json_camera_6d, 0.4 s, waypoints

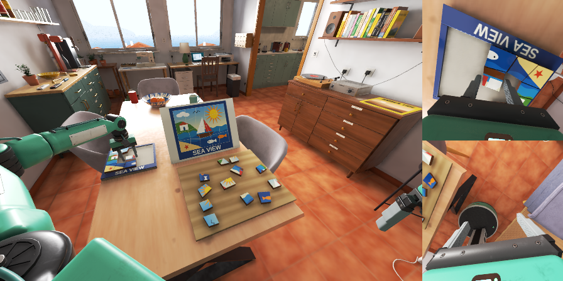R 415 188 294, 0 82 58, 91 24 -34, 110. L -438 87 812, 1 81 59, -86 31 -41, 53. Base. Camera 577, 0 -81 -58
{"right": {"position": [0.415, 0.188, 0.294], "rotation": [0.415, -0.525, 0.743, 0.910, 0.239, -0.339], "gripper": 0.110}, "left": {"position": [-0.438, 0.087, 0.812], "rotation": [0.514, 0.502, -0.696, -0.858, 0.306, -0.413], "gripper": 0.053}, "base": [0.000, 0.000, 0.000]}

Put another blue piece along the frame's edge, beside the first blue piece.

{"right": {"position": [0.415, 0.188, 0.294], "rotation": [0.415, -0.526, 0.742, 0.910, 0.239, -0.339], "gripper": 0.110}, "left": {"position": [-0.424, 0.071, 0.787], "rotation": [0.598, 0.468, -0.650, -0.801, 0.355, -0.481], "gripper": 0.053}, "base": [0.000, 0.000, 0.000]}
